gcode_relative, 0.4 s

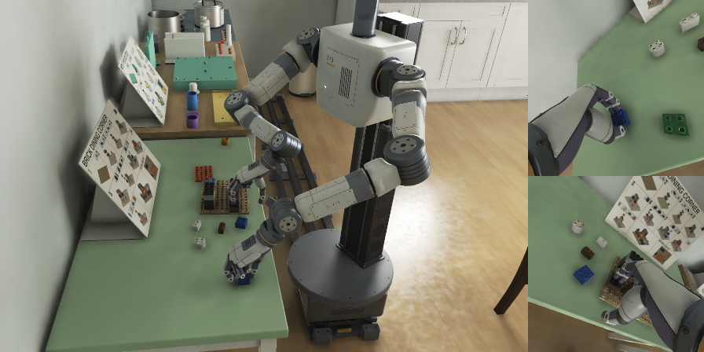R 494 37 47, 4 -1 -100, 86 -51 5, 69, tips 15 6 125, 23 91 125, 7 89 125, -10 40 66, -22 39 60. L 667 295 22, 0 0 -100, -92 39 0, 26, tips 15 -25 124, 24 -66 125, 6 -67 126, -10 -43 56, -22 -42 50. Base. Camera 1144 1086 918, -47 -70 -53, -84 55 3

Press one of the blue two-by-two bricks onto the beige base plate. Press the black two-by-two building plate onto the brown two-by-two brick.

T1 G91 G1 X1.6 Y-0.9 Z15.2 A0.0 B0.0 C0.0 S65.1
T1 M100 (index) -0.9 0.9 0.6
T1 M100 (middle) -1.1 1.3 0.0
T2 G91 G1 X0.0 Y0.0 Z0.0 A0.0 B0.0 C0.0 S11.0
